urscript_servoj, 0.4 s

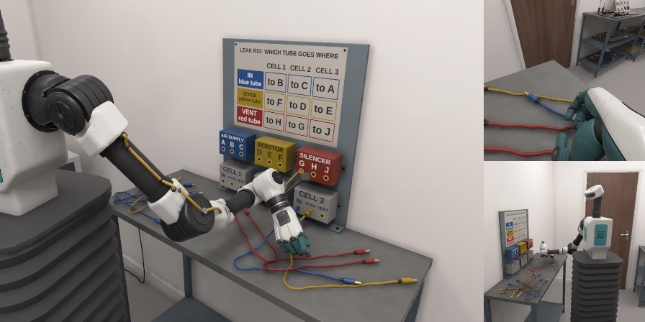R joints 11 34 69 -10 -107 162, 306 -627 47, 13 -53 -84, -97 -24 0, 11, tips 18 29 106, 17 65 108, 6 44 75, -10 40 66, -21 39 59. Torso joints 442. Base. Camera -557 -712 636, 89 29 -36, 32 -95 1
servoj([0.1969, 0.5866, 1.2101, -0.1696, -1.8594, 2.8224])
rq_move(226)
set_thumb([0.018, 0.029, 0.106])
set_index([0.017, 0.065, 0.108])
set_middle([0.006, 0.044, 0.075])
set_ring([-0.010, 0.040, 0.066])
set_little([-0.021, 0.039, 0.059])
set_torso([0.442])
set_base([0.000, 0.000, 0.0000])

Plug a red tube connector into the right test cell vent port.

servoj([0.1966, 0.5847, 1.2129, -0.1715, -1.8617, 2.8226])
set_thumb([0.017, 0.028, 0.106])
set_index([0.017, 0.066, 0.107])
set_base([-0.028, -0.064, 0.0844])
